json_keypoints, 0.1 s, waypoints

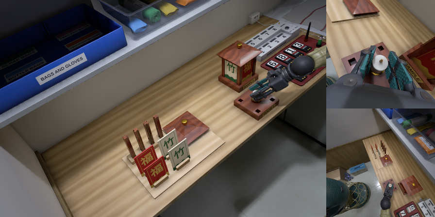R 683 -167 983, 55 53 -65, 69 -72 1, 36. Camera 133 641 1901, 62 -34 -71, -61 -77 -17
{"arm": {"points": [616.7, -230.0, 1060.0, 663.7, -146.5, 982.5, 702.6, -187.1, 982.8]}}

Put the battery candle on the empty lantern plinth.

{"arm": {"points": [616.6, -229.5, 1057.9, 666.7, -149.5, 980.2, 699.0, -183.4, 980.3]}}
